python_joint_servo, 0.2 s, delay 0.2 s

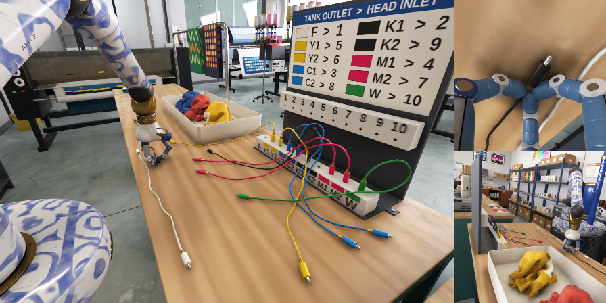R joints -44 48 11 92 -12 41 -119, 380 403 818, 0 1 -100, -100 1 0, 2, tips 0 -14 131, 10 6 131, -1 1 131. Torso joints 527. Base. Camera 289 -338 1190, 41 80 -44, 88 -47 -3
arm.servo_j([-0.769, 0.834, 0.186, 1.598, -0.206, 0.721, -2.082])
arm.gripper.move(0.002)
arm.move_thumb(0.000, -0.014, 0.131)
arm.move_index(0.010, 0.006, 0.131)
arm.move_middle(-0.001, 0.001, 0.131)
torso.move(0.527)
base.move(0.000, 0.000, 0.000)

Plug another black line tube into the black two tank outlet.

arm.servo_j([-0.758, 0.812, 0.189, 1.621, -0.205, 0.721, -2.088])
arm.gripper.move(0.000)
arm.move_thumb(0.000, -0.010, 0.130)
arm.move_index(0.006, 0.003, 0.128)
arm.move_middle(0.004, -0.002, 0.127)
